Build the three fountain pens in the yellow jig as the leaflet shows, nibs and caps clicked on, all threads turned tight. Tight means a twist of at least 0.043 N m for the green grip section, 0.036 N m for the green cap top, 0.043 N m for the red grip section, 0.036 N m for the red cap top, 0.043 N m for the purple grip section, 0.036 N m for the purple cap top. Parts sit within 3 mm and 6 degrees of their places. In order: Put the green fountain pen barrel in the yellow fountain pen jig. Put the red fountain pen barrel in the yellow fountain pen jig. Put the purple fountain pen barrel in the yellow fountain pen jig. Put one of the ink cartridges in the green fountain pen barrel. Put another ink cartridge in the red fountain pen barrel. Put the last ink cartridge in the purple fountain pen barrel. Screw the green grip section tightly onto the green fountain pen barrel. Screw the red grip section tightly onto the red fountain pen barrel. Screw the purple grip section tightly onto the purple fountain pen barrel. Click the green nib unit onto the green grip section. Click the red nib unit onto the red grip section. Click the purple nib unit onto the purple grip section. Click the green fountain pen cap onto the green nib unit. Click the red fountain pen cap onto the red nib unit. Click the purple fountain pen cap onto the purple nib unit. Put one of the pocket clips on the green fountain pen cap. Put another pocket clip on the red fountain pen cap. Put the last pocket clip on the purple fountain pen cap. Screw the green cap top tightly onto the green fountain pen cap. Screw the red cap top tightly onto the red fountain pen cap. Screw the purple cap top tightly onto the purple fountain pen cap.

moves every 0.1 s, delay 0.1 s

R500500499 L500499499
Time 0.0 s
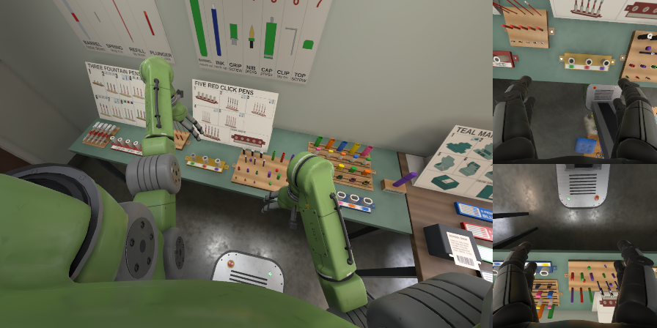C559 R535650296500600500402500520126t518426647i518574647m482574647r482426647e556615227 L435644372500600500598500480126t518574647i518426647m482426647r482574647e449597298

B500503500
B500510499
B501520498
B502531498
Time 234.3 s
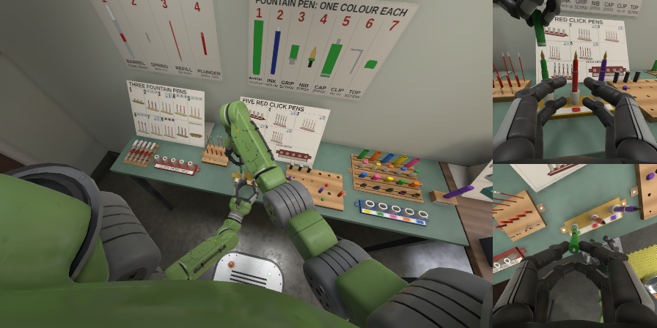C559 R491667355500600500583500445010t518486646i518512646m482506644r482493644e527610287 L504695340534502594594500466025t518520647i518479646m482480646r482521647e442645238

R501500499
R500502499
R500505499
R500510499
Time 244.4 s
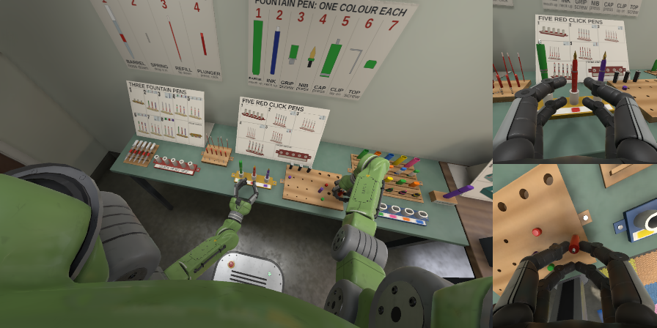C559 R608700331500600500583500444010t519487646i518513646m482506644r482494644e570627264 L504695340534502594594500466025t518520647i518479646m482480646r482521647e441645238

R485475502
R472473505
R459474509
R451479511
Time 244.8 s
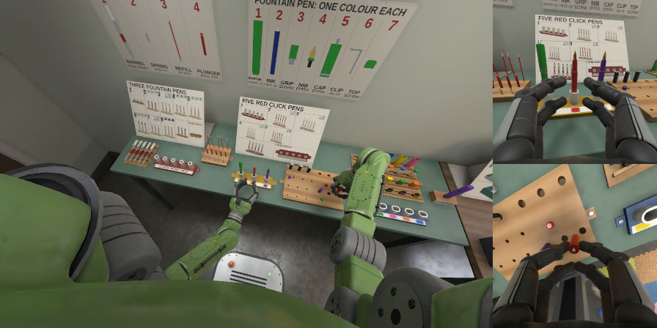C559 R601691332500600501583500444010t519487646i518513646m482506644r482494644e567625263 L504695340534502594594500466025t518520647i518479646m482480646r482521647e441645238

R447482512
R446484512
R445484512
R445484512
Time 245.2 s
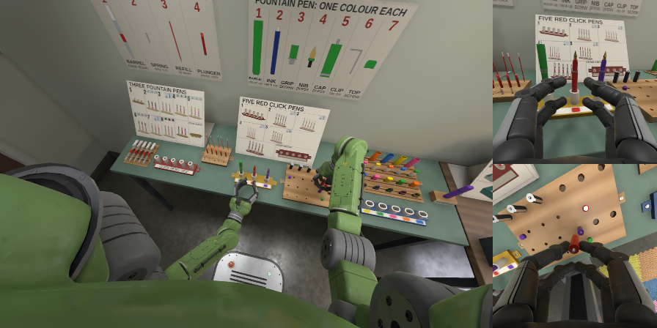C559 R577682337501600500583500444010t519487646i518513646m482506644r482494644e559624263 L504695340534502594594500466025t518520647i518479646m482480646r482521647e442645238

R446484512
R446484512
R446483512
R446484511
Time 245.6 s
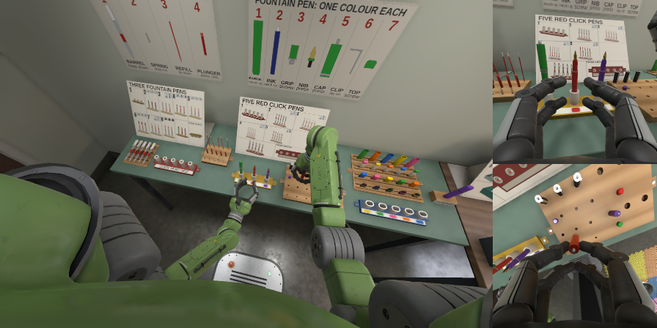C559 R553675343501600500583499444010t519487646i518513646m482506644r482494644e552621267 L504695340534502594594500466025t518520647i518479646m482480646r482521647e442645238

R446484512
R446484512
R446483512
R447484511
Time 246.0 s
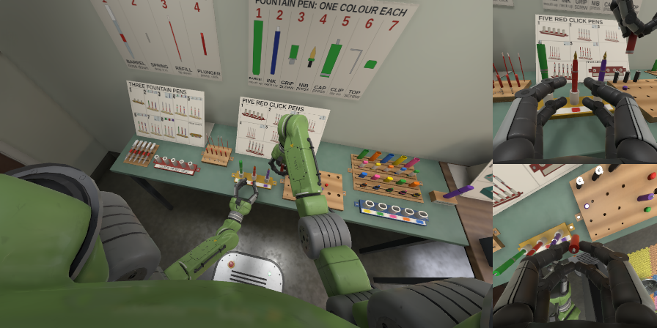C559 R530669347501600500583499444010t519487646i518513646m482506644r482494644e544617274 L504695340534502594594500466025t518520647i518479646m482480646r482521647e442645238

R451488510
R457492509
R469500506
R482507503
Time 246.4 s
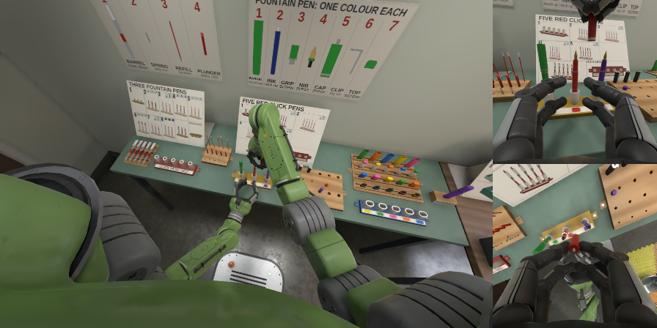C559 R512664351501600499583499444010t519487646i518513646m482506644r482494644e537614280 L504695340534502594594500466025t518520647i518479646m482480646r482521647e442645238

R493508501
R499503500
hold
hold
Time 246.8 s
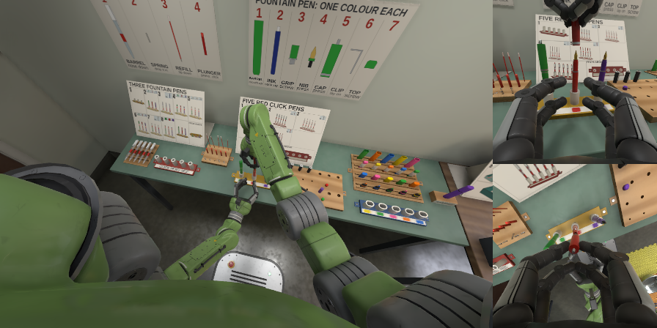C559 R507667352500600500583500444010t519487646i518513646m482506644r482494644e535614281 L504695340534502594594500466025t518520647i518479646m482480646r482521647e442645238

R501500499
hold
hold
hold
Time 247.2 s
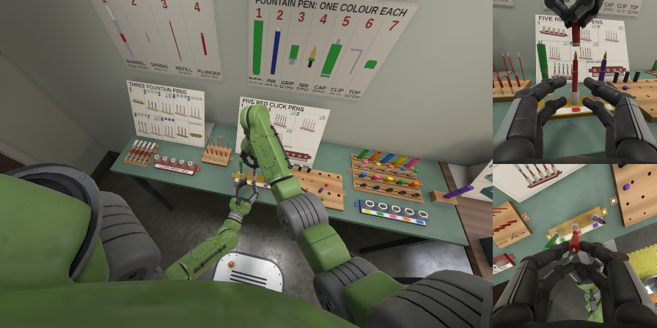C559 R507667352500600500583500444010t519487646i518513646m482506644r482494644e535614281 L504695340534502594594500466025t518520647i518479646m482480646r482521647e442645238

hold
hold
R502499498
hold
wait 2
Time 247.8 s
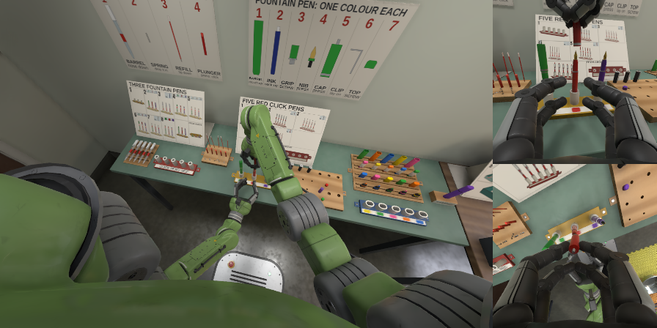C559 R507667352500600500583500444010t519487646i518513646m482506644r482494644e535614281 L504695340534502594594500466025t518520647i518479646m482480646r482521647e442645238

R499501499
R499504499
R499509499
R500513499
R501516498
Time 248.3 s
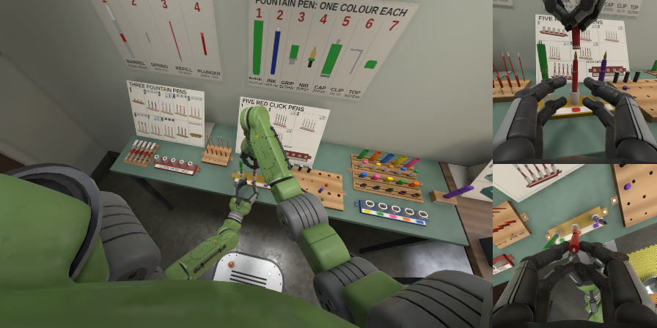C559 R507669352500600500583500444010t519487646i518513646m482506644r482494644e535615281 L504695340534502594594500466025t518520647i518479646m482480646r482521647e442645238

R501517498
R502516498
R502513498
R502508499
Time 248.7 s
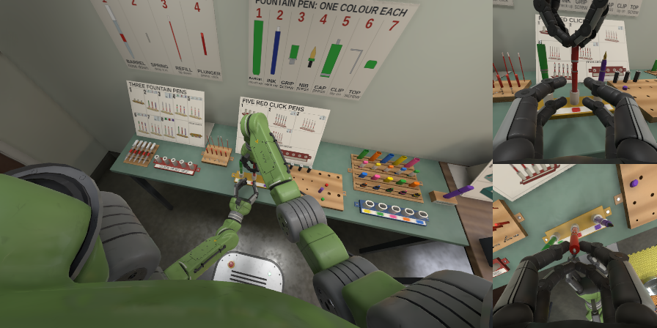C559 R507677352500600500583500444010t519487646i518513646m482506644r482494644e535619280 L504695340534502594594500466025t518520647i518479646m482480646r482521647e442645238

hold
hold
hold
Rt500518491i500477489m500482490r500518490
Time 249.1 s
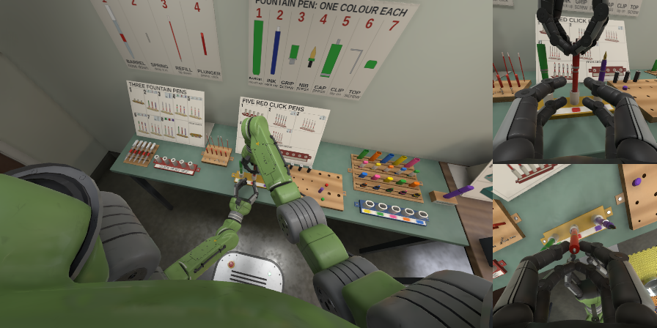C559 R507679352500600500583500444010t519487646i518513646m482506644r482494644e536619280 L504695340534502594594500466025t518520647i518479646m482480646r482521647e442645238

R500500499t500528483i500463476m500468477r500532477
Rt500533478i500456468m500462469r500538469
R501501499
R501503499i500455467
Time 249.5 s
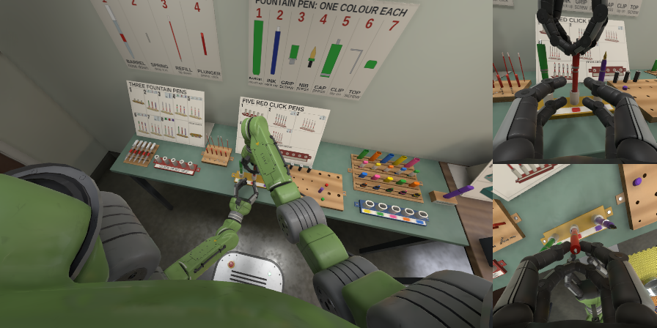C559 R507679352500600500583500444008t519489645i518513645m482505643r482496643e535619280 L504695340534502594594500466025t518520647i518479646m482480646r482521647e442645238

R501505499t500531480
R500506499
R500508498
hold
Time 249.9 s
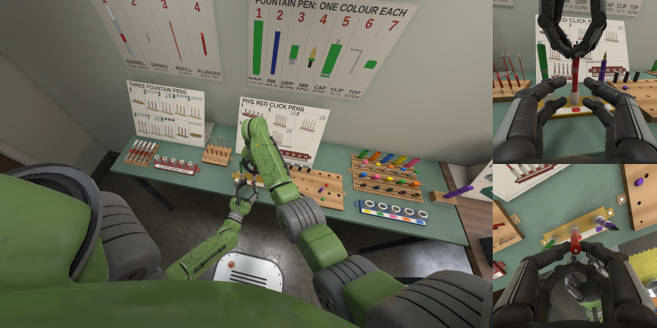C559 R507681353500600501583500444007t519489645i518513645m482505643r482496643e535620281 L504695340534502594594500466025t518520647i518479646m482480646r482521647e442645238

hold
R502502498
R502498498
R501495498
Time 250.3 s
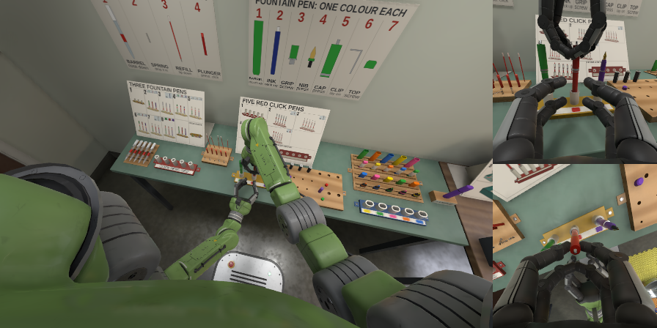C559 R508680352500600500583500444007t519489645i518513645m482505643r482496643e536620280 L504695340534502594594500466025t518520647i518479646m482480646r482521647e442645238

R500492498
R500493498
hold
hold
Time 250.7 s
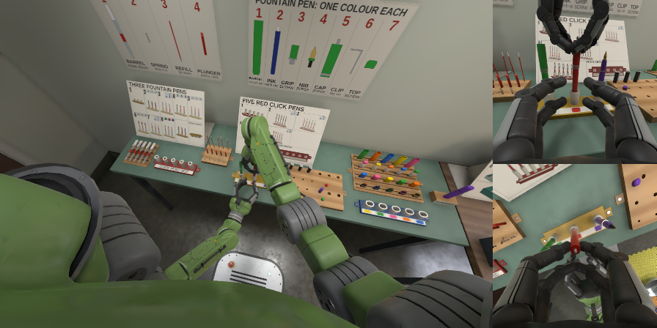C559 R507678352500600500583500444007t519489645i518513645m482505643r482496643e536619280 L504695340534502594594500466025t518520647i518479646m482480646r482521647e442645238

hold
hold
R501501500
R501503499
R500503499
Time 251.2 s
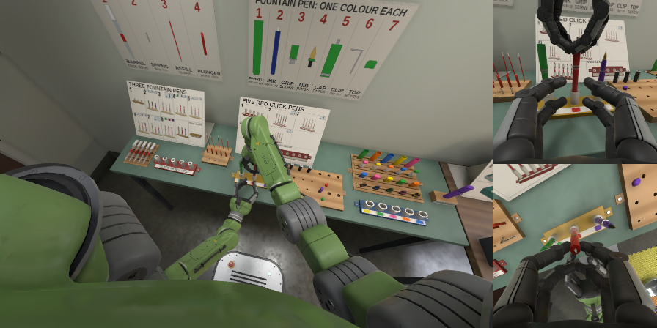C559 R507678352500600500583500444007t519489645i518513645m482505643r482496643e536619280 L504695340534502594594500466025t518520647i518479646m482480646r482521647e442645238

R500503499t500524486i500464478m500470479r500530480
R501502499500499500500t500509497i500486495m500488495r500511495
R501501498500498500500t500499500i500500501m500500501r500500501
Rt500499500i500501500m500501500r500499500
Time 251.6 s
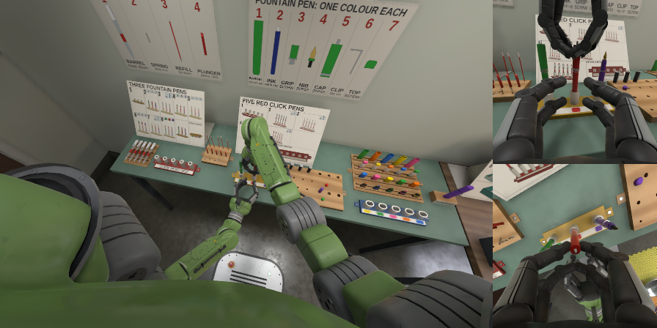C559 R508680352500600500583500445009t519488645i518513646m482506644r482495644e536619280 L504695340534502594594500466025t518520647i518479646m482480646r482521647e442645238

Rt500499499i500501499m500501499r500499499
Rt500499499i500502499m500501499r500499499
R500498499t500497499i500503499m500503499r500498499
R500491499t500497500i500503500r500498500
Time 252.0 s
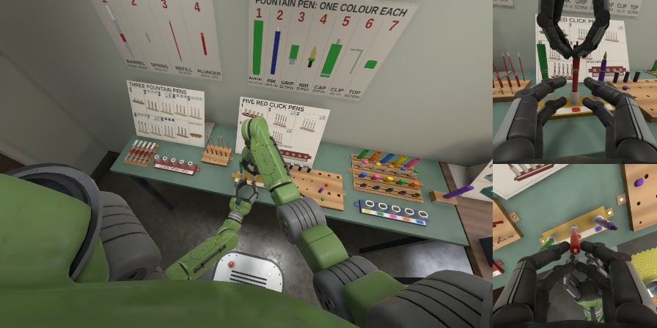C559 R507680352500600500584500445015t519485645i518516645m482508644r482492643e536619280 L504695340534502594594500466025t518520647i518479646m482480646r482521647e442645238

R501483499m500505501r500494501
R503471499t500499501i500501501m500507502r500492502
R508465497t500498501i500501501m500507502r500492502
R525475493t500498501m500506502r500494502
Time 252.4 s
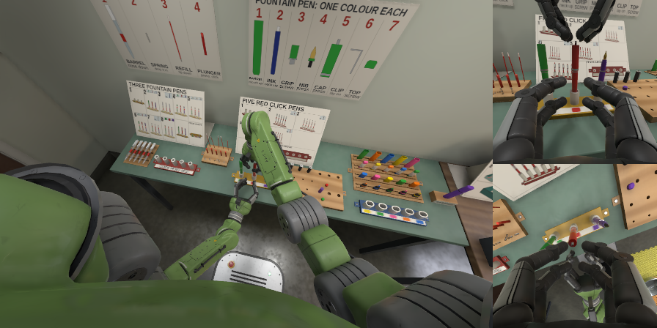C559 R509669352500600500584500445020t519482645i518519646m482515645r482485645e536616280 L504695340534502594594500466025t518520647i518479646m482480646r482521647e442645238

R543492489
R552507487t500499501i500501500m500503501r500498501
R554516487
R553520486r500499500
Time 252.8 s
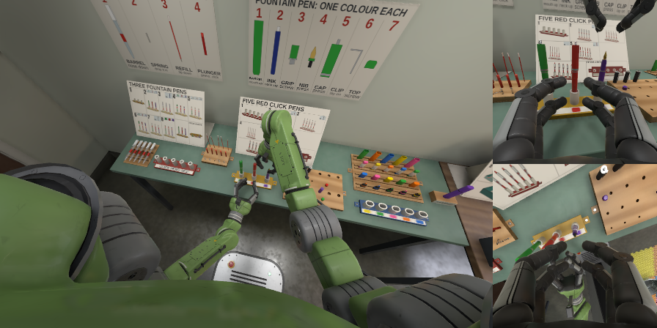C559 R529670348499600500584501445023t519481647i518519646m482519646r482482646e545619273 L504695340534502594594500466025t518520647i518479646m482480646r482521647e442645238

R552521487500500499500r500499500
R551521487
R551520487
R551520486
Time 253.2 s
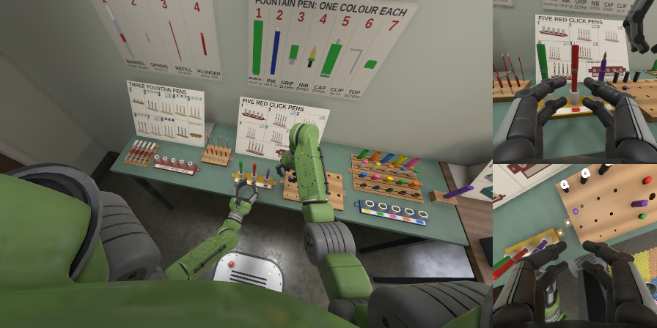C559 R551679343499600500584501445023t519481647i518520646m482519647r482481646e553624266 L504695340534502594594500466025t518520647i518479646m482480646r482521647e442645238

R552520487500501499500
R551520487
R551520487
R547520487
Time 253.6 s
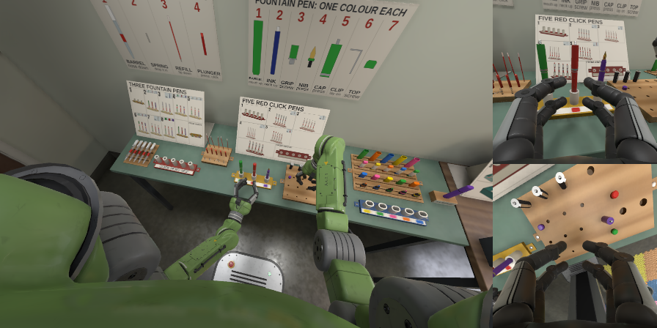C559 R570687339499600500583500445023t519481647i518520646m482519647r482481646e557626263 L504695340534502594594500466025t518520647i518479646m482480646r482521647e442645238

R542520489
R529521493
R515521496
R505520498
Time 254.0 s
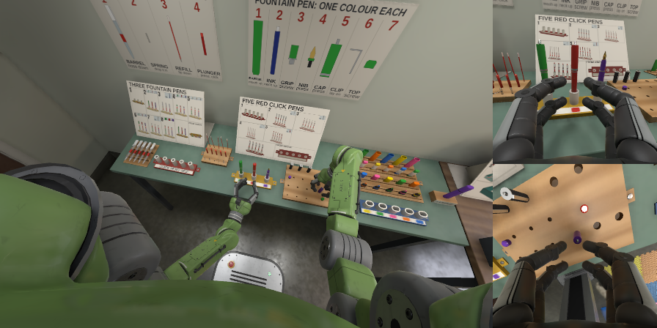C559 R586698335500600500583500445023t519481647i518520646m482519647r482481646e562629262 L504695340534502594594500466025t518520647i518479646m482480646r482521647e441645238

R501517499
R500510499
R499503499
R499500499
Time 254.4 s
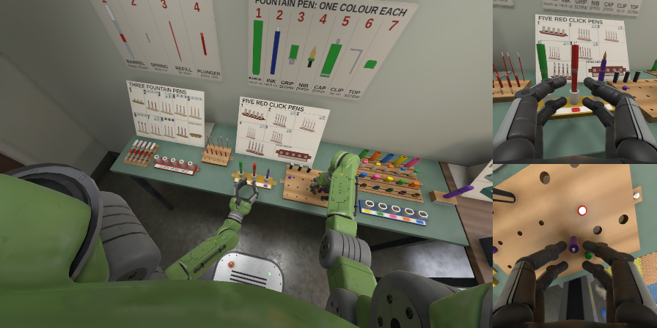C559 R587702335500600500583500445023t519481647i518520646m482519647r482481646e563630262 L504695340534502594594500466025t518520647i518479646m482480646r482521647e442645238

hold
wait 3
R499499500
hold
hold
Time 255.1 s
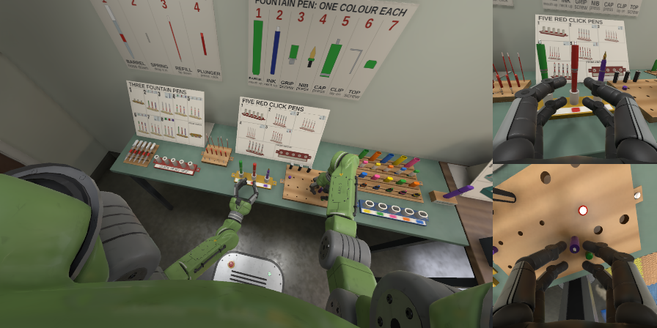C559 R586702335500600500583500445023t519481647i518520646m482519647r482481646e562631262 L504695340534502594594500466025t518520647i518479646m482480646r482521647e442645238

hold
R499500499t500505500i500495500m500495500r500504500
R499501499
Rt500505500m500495500r500504500
Rt500505500i500495500m500495500r500505500
Ri500495500m500496500
